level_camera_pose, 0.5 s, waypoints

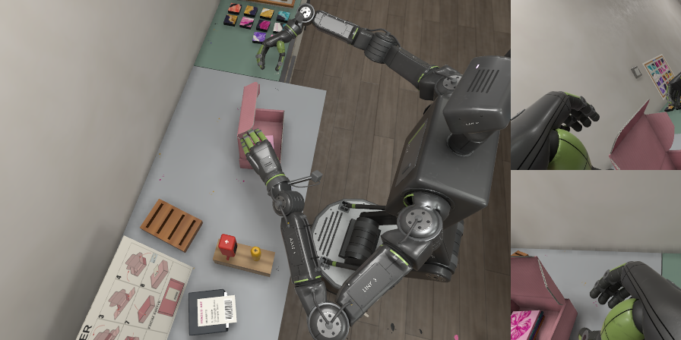R 44 995 899, -13 64 -76, -99 0 17, 41, tips 15 19 125, 21 75 125, 4 75 125, -13 75 121, -28 77 109. L 4 886 500, -23 67 71, 39 73 -56, 67, tips 15 -6 124, 21 -88 125, 4 -88 125, -13 -88 122, -27 -89 109. Base. Camera 2025, -1 90 43, 100 1 0
R511749475487564424401500517041t500500500i500500500m500500500r500500500l500500500 L501721375477567571539573444067t500500500i500500500m500500500r500500500l500500500 B500500500

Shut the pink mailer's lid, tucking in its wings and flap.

R505749463487564424401500517041 L491728379474569568543571445066t500500501l500499500
